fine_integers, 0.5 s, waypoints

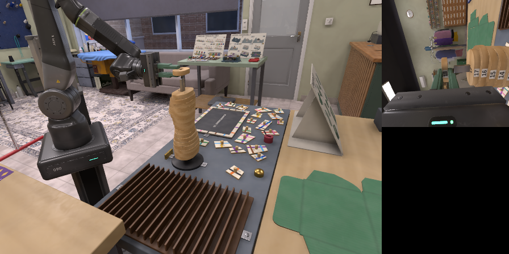R 356 366 333, 82 58 0, 0 0 -100, 13. Base. Camera 998 94 464, -81 40 -43, 46 89 -5
35602,36587,33312,-14408,7471,-7435,1306,0,0,0

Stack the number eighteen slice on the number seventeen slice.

35660,36633,30118,-14410,7467,-7436,3,-11,-12,-5
